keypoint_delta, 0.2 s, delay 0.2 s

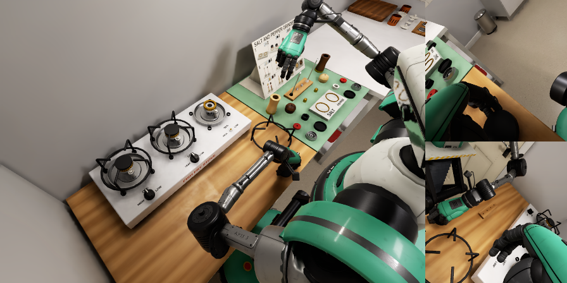R 294 477 675, 0 100 0, -50 0 -87, 41, tips 15 19 125, 24 75 126, 7 75 126, -10 41 66, -21 39 59. L 321 774 417, 0 100 0, -91 0 -42, 51, tips 15 -13 125, 24 -79 125, 6 -80 125, -10 -41 58, -22 -41 53. Base. Camera 790, 2 81 59, 100 -2 0

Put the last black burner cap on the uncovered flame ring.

R500500500502500504498500496t500500500i500499500m500500500r500500500l500500499 L496440503514500506487500495t501479497i499511499m500510498r500499498l500499498 B500500500
